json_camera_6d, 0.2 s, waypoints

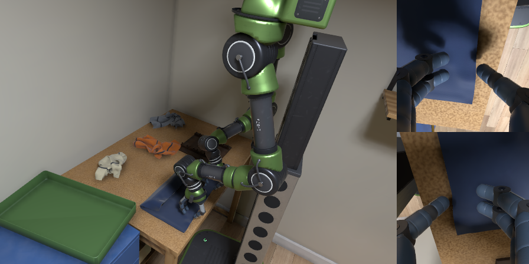R 62 262 1314, -19 81 55, -85 -42 32, 32, tips 0 -25 145, 12 24 146, -12 24 147. L -33 350 1151, -19 81 55, 85 42 -32, 32, tips 0 25 146, 12 -24 147, -12 -24 147. Base. Camera 939, 13 -84 -52
{"right": {"position": [0.062, 0.262, 1.314], "rotation": [-0.489, 0.410, -0.770, -0.851, -0.420, 0.316], "gripper": 0.032, "thumb": [0.000, -0.025, 0.145], "index": [0.012, 0.024, 0.146], "middle": [-0.012, 0.024, 0.147]}, "left": {"position": [-0.033, 0.350, 1.151], "rotation": [0.492, -0.403, 0.771, 0.849, 0.417, -0.324], "gripper": 0.032, "thumb": [0.000, 0.025, 0.146], "index": [0.012, -0.024, 0.147], "middle": [-0.012, -0.024, 0.147]}, "base": [0.000, 0.000, 0.000]}

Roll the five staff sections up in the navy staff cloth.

{"right": {"position": [0.063, 0.265, 1.314], "rotation": [-0.488, 0.409, -0.771, -0.852, -0.413, 0.320], "gripper": 0.032, "thumb": [0.000, -0.025, 0.145], "index": [0.012, 0.024, 0.146], "middle": [-0.012, 0.024, 0.147]}, "left": {"position": [-0.032, 0.352, 1.151], "rotation": [0.493, -0.404, 0.771, 0.849, 0.416, -0.325], "gripper": 0.032, "thumb": [0.000, 0.025, 0.146], "index": [0.012, -0.025, 0.147], "middle": [-0.012, -0.024, 0.147]}, "base": [0.000, 0.000, 0.000]}
